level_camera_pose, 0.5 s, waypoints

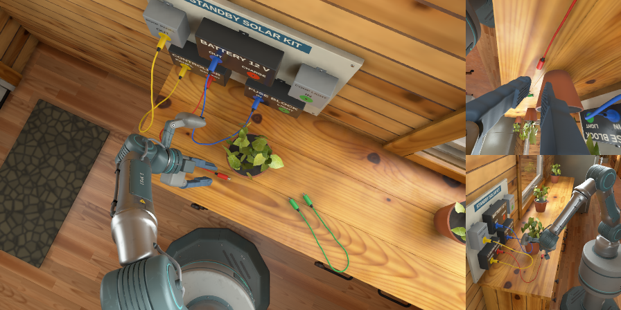R -65 1054 114, 65 76 -5, 25 -15 96, 24. Base. Camera 1154, 0 99 14, 100 0 0
R484763278565576495525485596024 B500500500

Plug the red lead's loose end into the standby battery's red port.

R489776277566574487540480590024
